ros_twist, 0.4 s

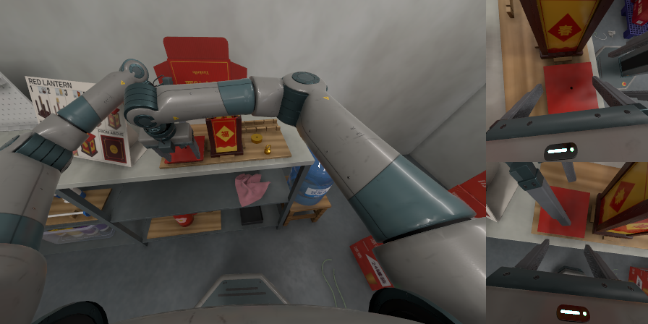R 542 197 933, 35 2 -94, 8 -100 1, 90. L 672 221 918, -14 -43 -89, -98 -8 19, 128. Base. Camera 135 0 1349, 67 -2 -74, -3 -100 0

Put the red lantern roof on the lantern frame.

right_twist: {linear: {x: 0.009, y: 0.007, z: -0.042}, angular: {x: -0.01, y: 0.03, z: -0.01}}
right_gripper: {position: 0.090}
left_twist: {linear: {x: 0.000, y: 0.000, z: 0.000}, angular: {x: 0.00, y: 0.00, z: 0.00}}
left_gripper: {position: 0.128}
cmd_vel: {linear: {x: 0.000, y: 0.000}, angular: {z: 0.000}}
